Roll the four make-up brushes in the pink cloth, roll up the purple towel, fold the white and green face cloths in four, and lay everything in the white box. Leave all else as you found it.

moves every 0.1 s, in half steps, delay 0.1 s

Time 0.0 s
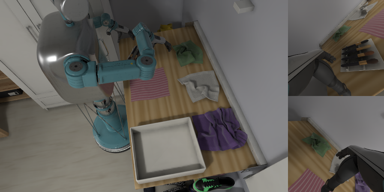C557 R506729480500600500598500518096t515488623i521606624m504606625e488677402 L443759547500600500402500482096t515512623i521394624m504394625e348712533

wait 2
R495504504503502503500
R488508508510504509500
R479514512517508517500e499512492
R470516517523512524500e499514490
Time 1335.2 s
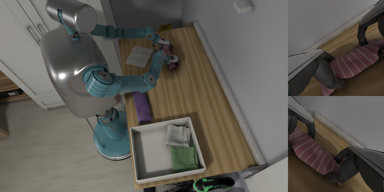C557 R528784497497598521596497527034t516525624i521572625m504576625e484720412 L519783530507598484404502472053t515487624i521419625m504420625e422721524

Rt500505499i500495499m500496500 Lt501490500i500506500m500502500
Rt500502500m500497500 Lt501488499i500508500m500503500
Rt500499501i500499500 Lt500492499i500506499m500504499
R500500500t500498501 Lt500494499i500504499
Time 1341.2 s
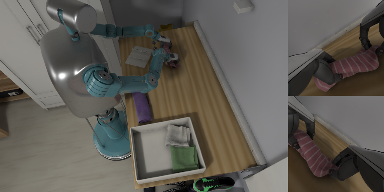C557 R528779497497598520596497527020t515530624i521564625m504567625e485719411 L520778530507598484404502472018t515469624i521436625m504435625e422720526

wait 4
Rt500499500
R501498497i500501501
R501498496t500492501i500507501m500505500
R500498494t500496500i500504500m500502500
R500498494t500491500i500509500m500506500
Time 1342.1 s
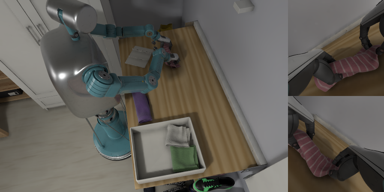C557 R528778497497598521596497527027t515527624i521567626m504569625e486720410 L520778530507598484404502472018t515469624i521436625m504435625e422720526

R502498495t500498500i500502500m500500499
R502500495t500494500i500506500m500505500
R501500496t500498500i500502500m500502500
R499500496t500493500i500507499m500507500
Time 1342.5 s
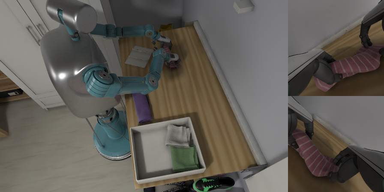C557 R528778496497598520596497527038t515520624i521574626m504573625e486720409 L520778530507598484404502472018t515469624i521436625m504435625e422720526

R499498498t500498500i500501500m500502500
R501498497502500499500t500493500i500506500m500506500
R501500497t500498500i500502500m500502500
Rt500493500i500507500m500507500
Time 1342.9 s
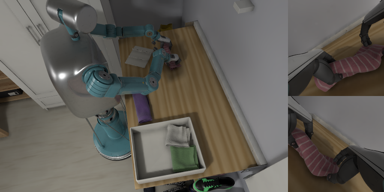C557 R528778495497598521596497527047t515516624i521578625m504578625e486720408 L520778530507598484404502472018t515469624i521436625m504435625e422720526

R501500497t500490500i500510500m500510500
hold
Ri500506500m500506500
hold
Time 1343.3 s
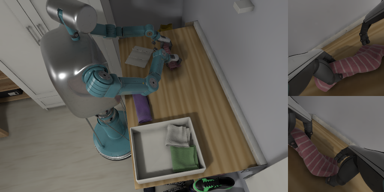C557 R528778495498598521596497527068t515506624i521589626m504588625e486720407 L520778530507598484404502472018t515469624i521436625m504435625e422720526

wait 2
Rt500499500
hold
R500502500
R500506500
R498512501
R500518500
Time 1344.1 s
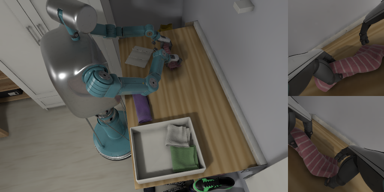C557 R528779495498598521596497527070t515504624i521589626m504589625e486721408 L520778530507598484404502472018t515469624i521436625m504435625e422720526

R500522500
R500520500
R498514501
R498508501
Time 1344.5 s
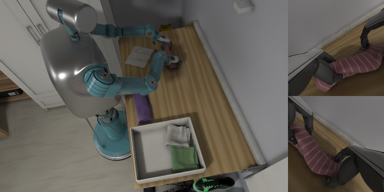C557 R528783495498598521596496527070t515504624i521589626m504589625e485721409 L520778530507598484404502472018t515469624i521436625m504435625e422720526

hold
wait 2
Rt501501500
R502502499t501507500i500497500m500498500
Rt500503500i500498500
